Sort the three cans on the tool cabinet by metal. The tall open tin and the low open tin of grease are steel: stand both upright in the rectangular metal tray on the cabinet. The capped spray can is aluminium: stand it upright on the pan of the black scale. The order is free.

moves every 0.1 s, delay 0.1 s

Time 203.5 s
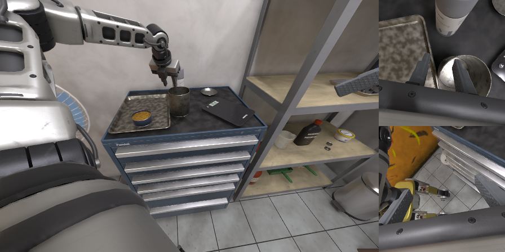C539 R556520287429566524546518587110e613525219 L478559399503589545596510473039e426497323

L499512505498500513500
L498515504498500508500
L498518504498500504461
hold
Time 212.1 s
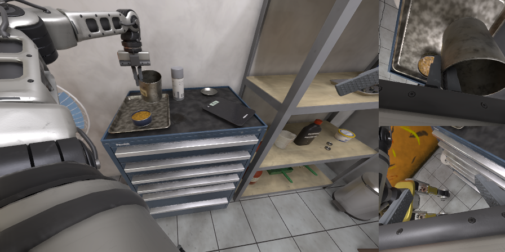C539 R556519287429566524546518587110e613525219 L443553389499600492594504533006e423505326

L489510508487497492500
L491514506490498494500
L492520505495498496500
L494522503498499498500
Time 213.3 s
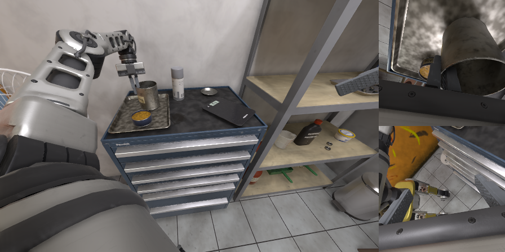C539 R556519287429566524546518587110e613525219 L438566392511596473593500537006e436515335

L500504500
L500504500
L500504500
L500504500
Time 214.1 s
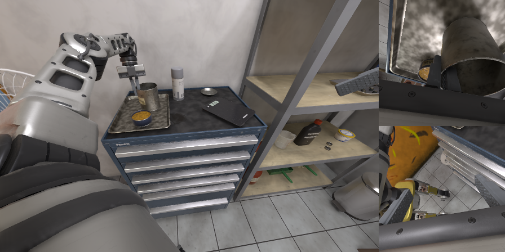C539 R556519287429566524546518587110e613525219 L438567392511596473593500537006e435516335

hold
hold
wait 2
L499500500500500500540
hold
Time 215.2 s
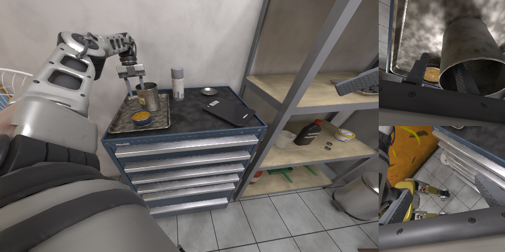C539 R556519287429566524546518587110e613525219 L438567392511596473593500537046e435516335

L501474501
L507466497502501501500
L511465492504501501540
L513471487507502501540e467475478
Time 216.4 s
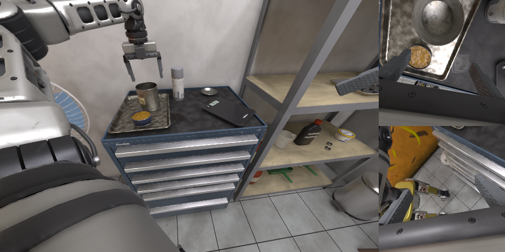C539 R556519287429566524546518587110e613525219 L460544386501599514597496523103e419500321

L530489521517506504500
L529489524517506503500
L529490527518507503500
L530491529518506504500e520492507
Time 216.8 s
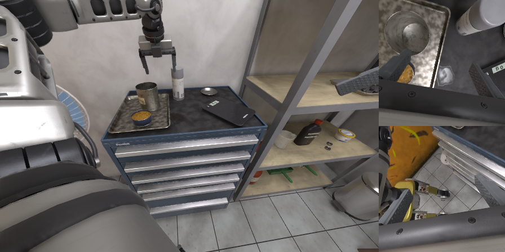C539 R556519287429566524546518587110e613525219 L473539396498592539599497513103e426494322

L528495530516505503500
L524503530512504502500
L515506523508503501500
L506504511
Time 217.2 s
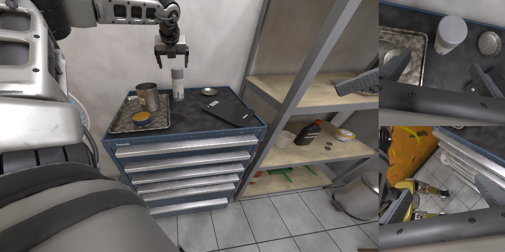C539 R556519287429566524546518587110e613525219 L484539408497582558600500506103e435493325

L501500503501500500500
L499500500
hold
hold
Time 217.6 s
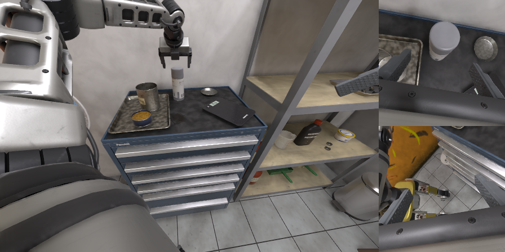C539 R556519287429566524546518587110e613525219 L485539410497580559600500505103e436493326

hold
L499500500
L499500500
hold
hold
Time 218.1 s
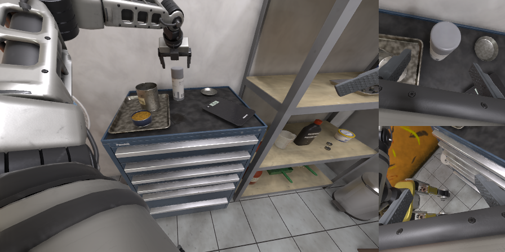C539 R556519287429566524546518587110e613525219 L484539410497580559600500505103e436493326

hold
L500509506
L499519514
L499526519
L499528520
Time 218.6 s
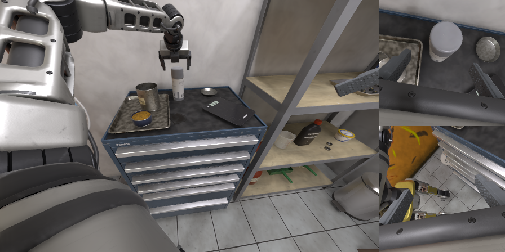C539 R556519287429566524546518587110e613525219 L484545414497581559600500505103e438496328

L499526519
L499523517
L499519514
L500516512
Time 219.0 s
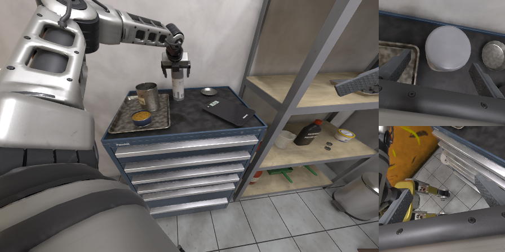C539 R556519287429566524546518587110e613525219 L484556422497581559600500505103e443501332

L500512509
L500508506
L500504503
L500501501
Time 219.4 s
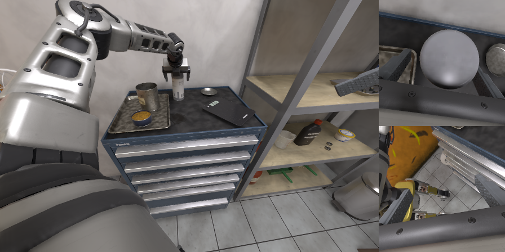C539 R556519287429566524546518587110e613525219 L484560425497581559600500505103e445504334

hold
L500500500500500500460
L500500500500500500460
L500500500500500500460
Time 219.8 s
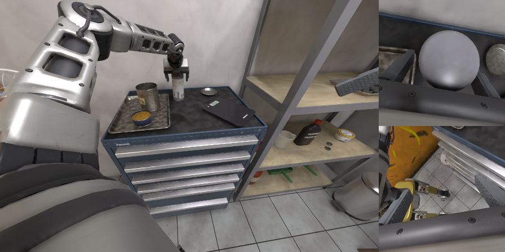C539 R556519287429566524546518587110e613525219 L484560425497580559600500505065e445504334

L499500500500500500482
hold
hold
L501489499
L503478498
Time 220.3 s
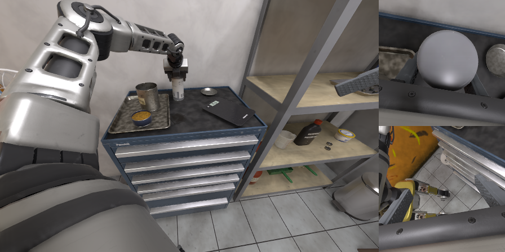C539 R556519287429566524546518587110e613525219 L484559425497581559600500505065e445503333

L510470495
L514470491
L510481493e503495499
L504493498
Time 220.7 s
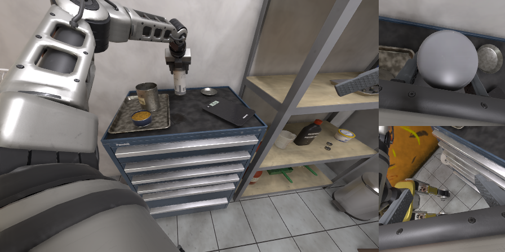C539 R556519287429566524546518587110e613525219 L488548422497581559600500505065e447499332

hold
L500499500
L503498497
L514497491500504500500
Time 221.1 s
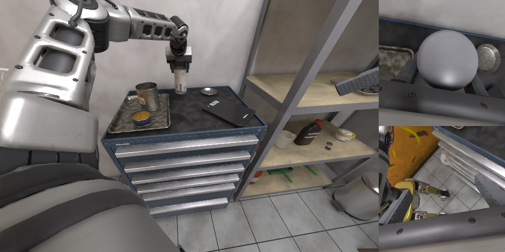C539 R556519287429566524546518587110e613525219 L488548422497581559600499505065e447499332

L528496483500508500500
L541494476500513500500
L548493472500516500500
L550495470500518500500
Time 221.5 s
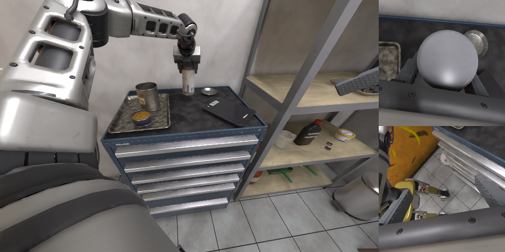C539 R556519287429566524546518587110e613525219 L504546413508581559599500487065e449496330

L551496470500518500500
L551497470500519500500e511498500
L551499469500519500500e512501502
L550501469500519499500
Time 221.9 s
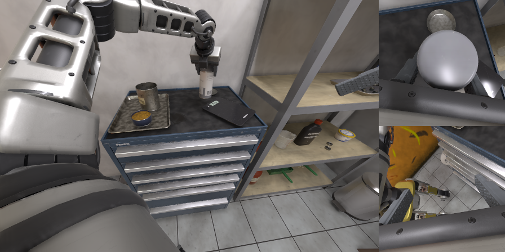C539 R556519287429566524546518587110e613525219 L526546400523581554592500460065e454494330

L549503470500518499500
L545507472500515500500
L539511476500512500500
L529514482500508499500e515508504
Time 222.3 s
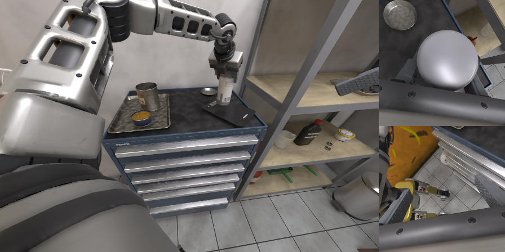C539 R556519287429566524546518587110e613525219 L546549388535581547580500440065e462494330

L520516487e510513507
L511516493e506512506
L505512496500500500500e503508504
L501506498e501503502
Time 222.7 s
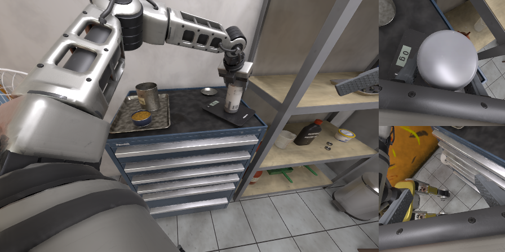C539 R556519287429566524546518587110e613525219 L552556384537581546579500438065e465499332

Le500500500
hold
hold
L500499500500500500500
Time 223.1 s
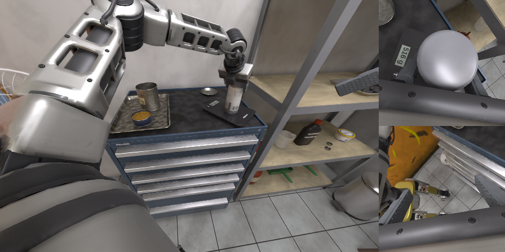C539 R556519287429566524546518587110e613525219 L552556384537580547578500438065e465499332

hold
hold
hold
L500500500500500500538
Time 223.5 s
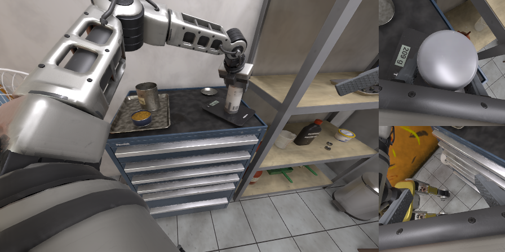C539 R556519287429566524546518587110e613525219 L552556384537580547578500438065e465499332

hold
hold
hold
hold
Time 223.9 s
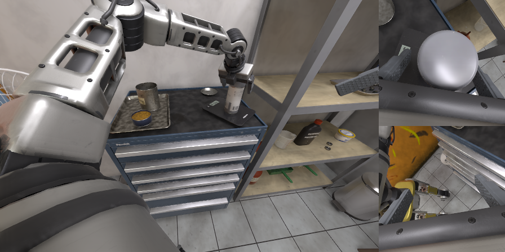C539 R556519287429566524546518587110e613525219 L552556384537580547578500438103e466499332

L497493497499500500500
L494483494
L492471490
L490462487
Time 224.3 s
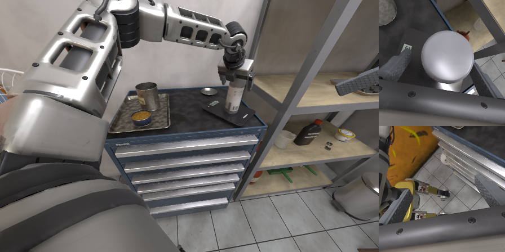C539 R556519287429566524546518587110e613525219 L550549381537581546578499438103e463496331

L487457485
L486456483500500500507e482486491
L486458482
L486462483
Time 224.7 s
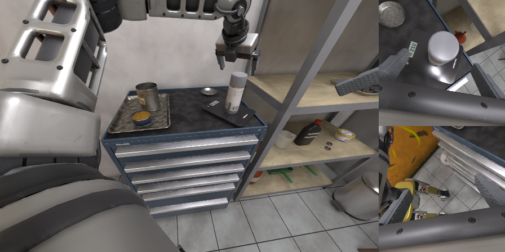C539 R556519287429566524546518587110e613525219 L544530374537580546578499438110e455489327

L487469484
L488476485
L492486490
hold
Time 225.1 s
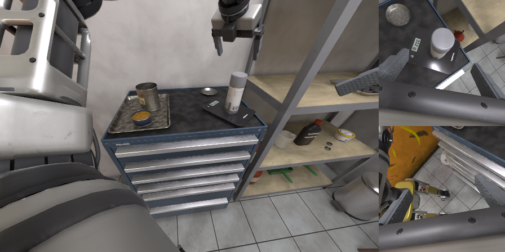C539 R556519287429566524546518587110e613525219 L539519368537580546578499438110e450485323

hold
hold
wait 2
L501500500
L502499500
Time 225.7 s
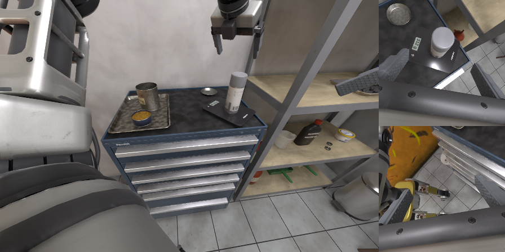C539 R556519287429566524546518587110e613525219 L539519368537581546578499438110e450485323

hold
hold
hold
hold
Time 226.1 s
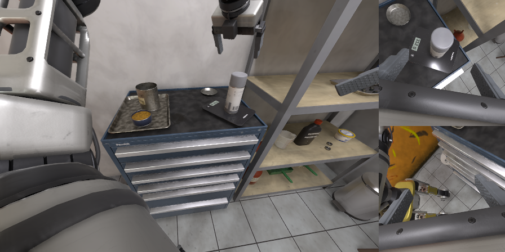C539 R556519287429566524546518587110e613525219 L540519368537581546578499438110e451485323

hold
hold
hold
hold
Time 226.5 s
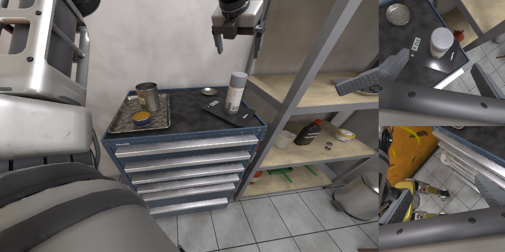C539 R556519287429566524546518587110e613525219 L540519368537581546578499438110e450485323

hold
hold
hold
hold
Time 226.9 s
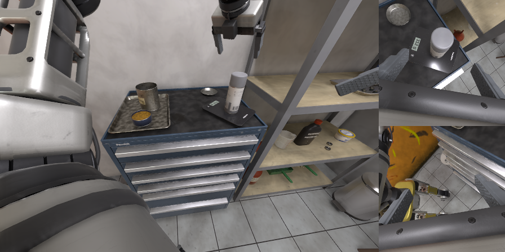C539 R556519287429566524546518587110e613525219 L540519368537581546578499438110e450485323

done
